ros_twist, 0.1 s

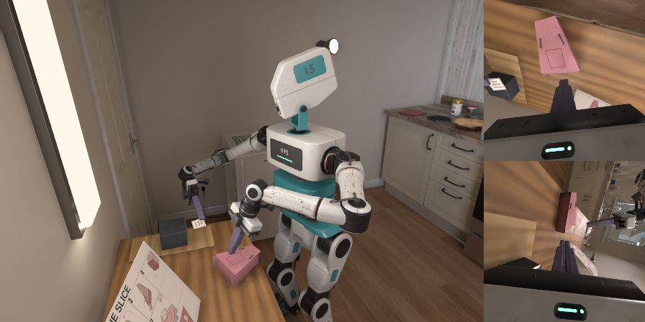R 505 -123 136, 17 88 -45, 8 44 90, 0. L 515 141 142, 31 -23 -92, 2 97 -24, 0. Base. Camera 934 922 846, -49 -79 -38, -84 55 -6

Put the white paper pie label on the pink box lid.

right_twist: {linear: {x: -0.049, y: 0.234, z: -0.003}, angular: {x: -0.06, y: 0.00, z: 0.26}}
right_gripper: {position: 0.000}
left_twist: {linear: {x: 0.000, y: 0.000, z: 0.000}, angular: {x: 0.00, y: 0.00, z: 0.00}}
left_gripper: {position: 0.000}
cmd_vel: {linear: {x: 0.000, y: 0.000}, angular: {z: 0.00}}
